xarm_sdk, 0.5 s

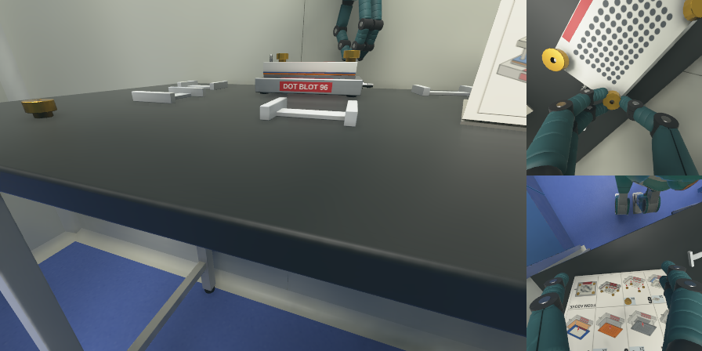R 330 -171 257, 0 0 -100, 0 100 0, 126, tips 0 -75 146, 12 74 147, -12 74 147. L 670 266 72, 0 -1 -100, 53 85 0, 13, tips 0 15 145, 12 -16 146, -12 -14 146. Base. Head 40 25. Camera 156 59 51, 69 58 -42, 64 -77 0
right.set_servo_cartesian([329.7, -171.3, 256.7, 180.0, 0.0, -180.0])
right.set_gripper_position(850)
right.move_thumb(0.0, -74.9, 145.6)
right.move_index(11.5, 73.6, 146.7)
right.move_middle(-11.5, 73.6, 146.7)
left.set_servo_cartesian([669.7, 266.0, 72.4, -179.7, 0.2, 148.3])
left.set_gripper_position(87)
left.move_thumb(0.0, 14.6, 144.6)
left.move_index(11.5, -16.4, 145.8)
left.move_middle(-11.5, -14.4, 146.0)
base.move(0.0, 0.0, 0.0)
head.move(40.0, 25.0)

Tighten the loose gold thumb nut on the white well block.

right.set_servo_cartesian([329.7, -171.5, 256.6, 180.0, 0.0, -180.0])
left.set_servo_cartesian([670.6, 263.0, 73.3, -180.0, 0.0, 102.5])
left.set_gripper_position(3)
left.move_thumb(0.0, -6.6, 134.5)
left.move_index(11.5, 0.3, 138.9)
left.move_middle(-11.5, 1.6, 139.0)
base.move(0.1, -0.2, 0.0)
